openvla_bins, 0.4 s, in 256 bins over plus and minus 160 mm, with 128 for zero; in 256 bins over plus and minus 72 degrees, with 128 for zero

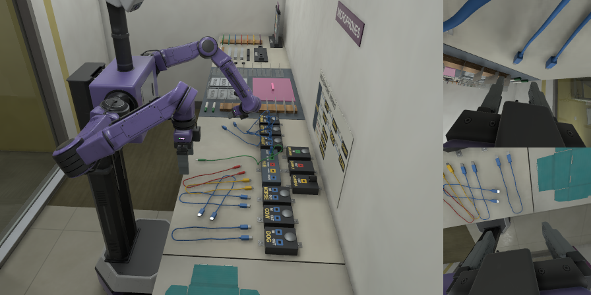R -108 40 1085, 0 84 54, -6 54 -84, 94. L 70 -175 1898, -36 18 91, -88 25 -40, 50. Base. Camera 951, 0 -84 -54

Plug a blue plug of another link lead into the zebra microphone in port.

128 128 128 128 128 128 255 103 127 106 128 123 125 135 128 128 128
